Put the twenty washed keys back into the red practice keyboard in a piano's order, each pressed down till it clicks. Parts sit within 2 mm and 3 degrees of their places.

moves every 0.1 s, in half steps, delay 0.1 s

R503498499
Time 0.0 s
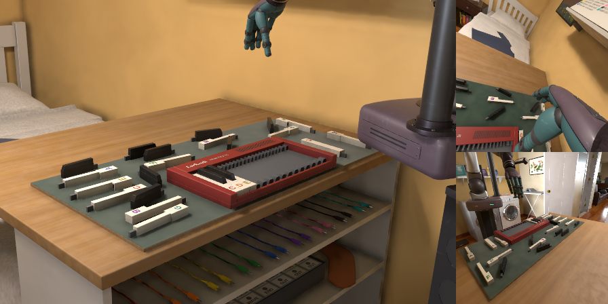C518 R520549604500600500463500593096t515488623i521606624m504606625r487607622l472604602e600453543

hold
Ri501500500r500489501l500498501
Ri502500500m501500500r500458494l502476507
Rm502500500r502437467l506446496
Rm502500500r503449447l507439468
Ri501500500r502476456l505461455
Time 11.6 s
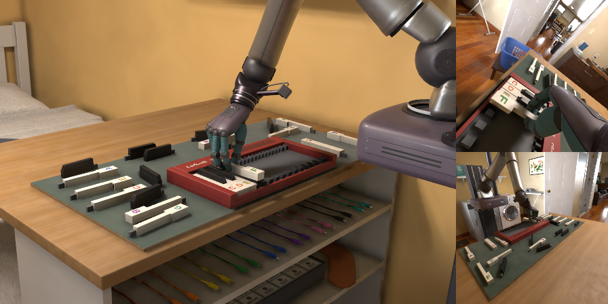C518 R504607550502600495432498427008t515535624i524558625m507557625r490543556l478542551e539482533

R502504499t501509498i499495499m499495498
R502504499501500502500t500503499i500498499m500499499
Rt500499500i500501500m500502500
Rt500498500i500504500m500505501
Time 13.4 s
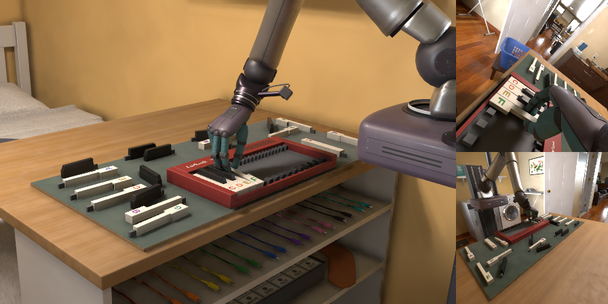C518 R504608550501600495432497427015t516531624i524562625m507559624r490543556l478542551e539483534

R488502484510502501500m500514504
R488502484510502501500m501515505
hold
R497500490t499503501i500498501m500503504r500498510l501497509
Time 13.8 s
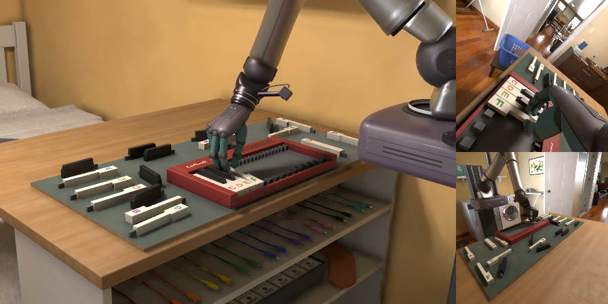C518 R503607550500600499431499428013t516531624i523560625m506558623r490543556l478542551e540481531

R505496492m500500503
R515494494t499503501i500498501m500499502
R526494496t500505500i500496500m500497501l500500502
R530498499t500506500i500495500m500496500
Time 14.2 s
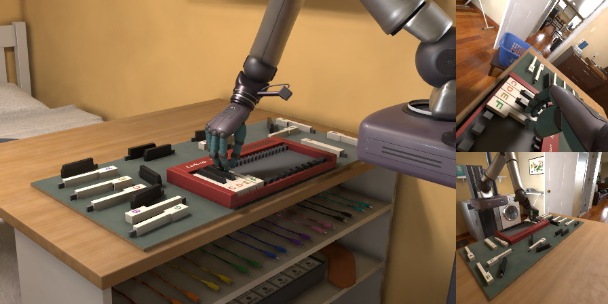C518 R503607549500600500431500428008t515533625i523557625m506556625r490540565l479539560e540480531

R522504501t500506500i500495500m500495500
R513512502t500505500i500496500
R504520500i500499500m500499500
R502526499t500506498i500496499m500497499r500500499l500500499
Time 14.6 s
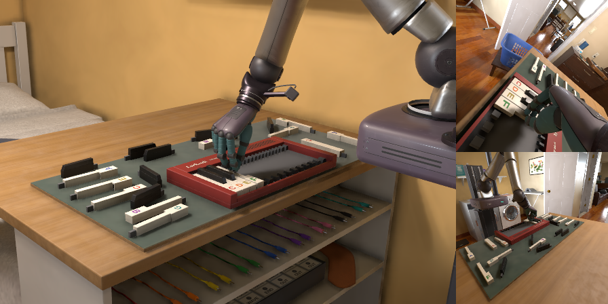C518 R507607548500600500431500428000t515540625i524552626m506551626r490541566l479539560e541480531

R501528497t501510496i499495498m500495497r500500497l501500497
R502532499t501509497m500496499
Rt501507498i500499500m500499500r500500497
Rt501512496i499498499m500498499r500500497l500500497
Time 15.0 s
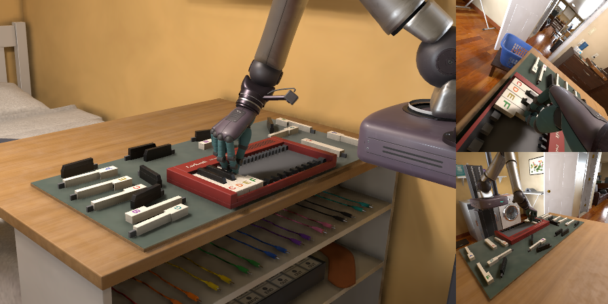C518 R506609547499600499431499428000t515540624i523547624m506548624r490541563l479539557e540481532

Rt502515495i499497499m499497498
R508528505501500497500r500500497
R506528506r500501497l501501498
Rl501501498
R506526506r500501498l500501498
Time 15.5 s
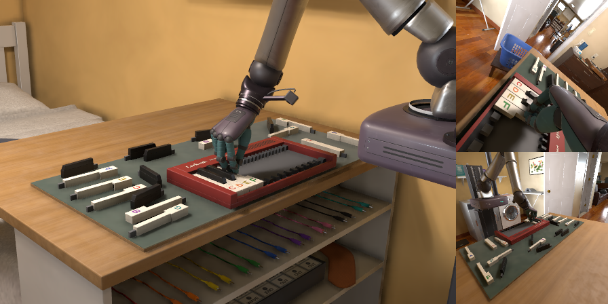C518 R506609547499600499431499428000t514540625i523547624m505547624r490541559l479539554e540481532

R506514506r500501498l500501498
R505498504t502514495i499498499
R501468497502506499500t502507497i500503500m500502500r500500501l500500501
R494440485502514499500t501495499i502511501m501511501r500499504l501499505
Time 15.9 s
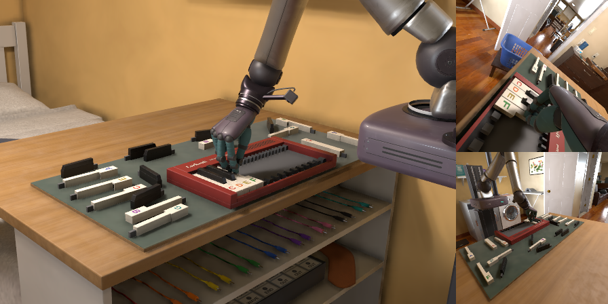C518 R506609548500600499431500428000t514542624i523549625m505548624r490542557l479541552e540481532

R476434461501534502500t500486501i501516502m501513501r500498508l500499504
R458452434501554502500t500485501i500512501m501514501l500499503
R439476410500576500500i499509500m500509501l500500502
R428490396500590500500r500500502
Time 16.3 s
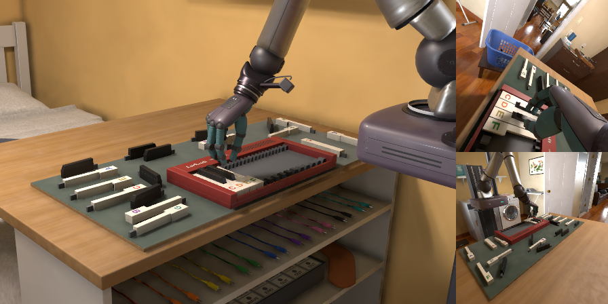C518 R501600541500600500417500445019t515530624i524563626m506563625r491540564l479539556e546473525

R427496390500596500500m500502500l500500502e514482391
R430500390500596500500l500500502e505498364
R434500393502594499500e504516332
R435500395502592499500l500500501
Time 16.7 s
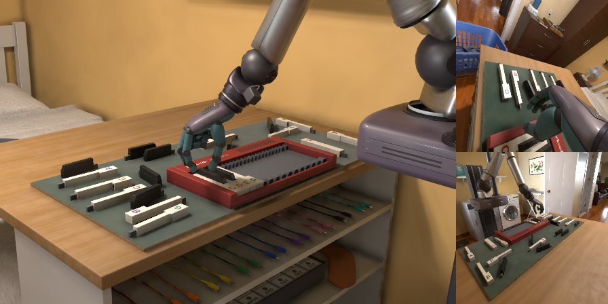C518 R488599523500600500400500496024t515527624i523566625m506566625r491540566l479539559e549469508

R434500393500592500500
R437506398501586502500
R441514405501576502500
R454526427502556503500
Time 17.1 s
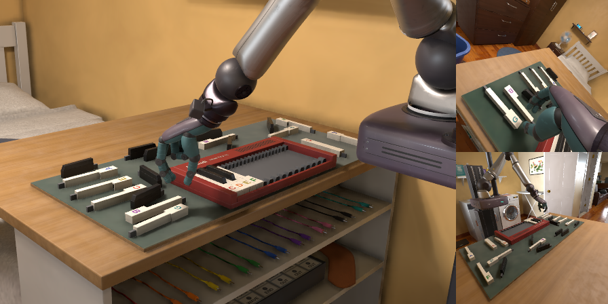C518 R477600506501600499411501546024t515527624i523566625m506566625r491540566l479539559e550476478

R471536452501536502500
R487536478501518502500
R495526491
R499514498
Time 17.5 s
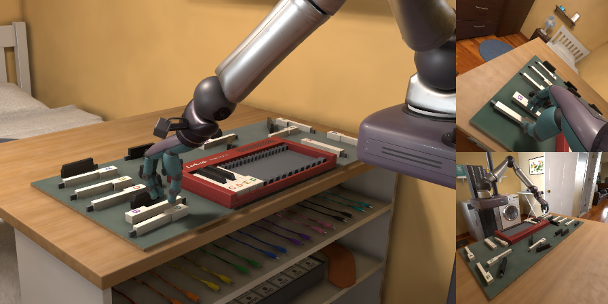C518 R472606498500600500423500564024t515527624i523566625m506566625r491540566l479539559e551488461

hold
hold
hold
R499508494
R496518489
